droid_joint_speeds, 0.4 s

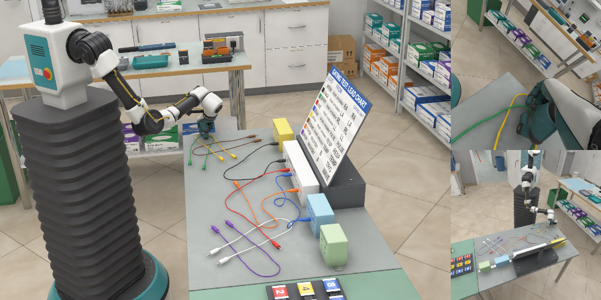R joints 11 22 87 54 -80 -57, 445 -280 -3, -4 3 -100, 56 83 0, 9, tips 17 30 106, 18 64 108, 6 44 74, -10 40 66, -22 39 60. Torso joints 451. Base. Camera -1152 -1670 969, 70 56 -44, 60 -80 -6

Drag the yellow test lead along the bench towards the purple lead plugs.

[0.00, 0.00, -0.01, 0.00, 0.00, 0.00, 0.95, 0.000, 0.009, 0.000, 0.002, -0.009, 0.000, 0.000, 0.000, 0.000, 0.000, 0.000, 0.000, 0.000, 0.000, 0.000, 0.000, 0.000, 0.000, 0.000]
